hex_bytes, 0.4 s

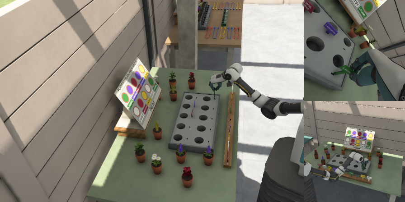R 326 1086 1492, 1 96 27, -94 -8 32, 0, tips 15 39 124, 24 52 125, 6 54 125, -10 43 56, -22 42 51. Base. Camera 1161, -6 61 79, 100 9 0

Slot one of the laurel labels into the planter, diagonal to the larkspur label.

80D7F57E87F87F8801FFF800800800800800800800800800800800800800800800800800800
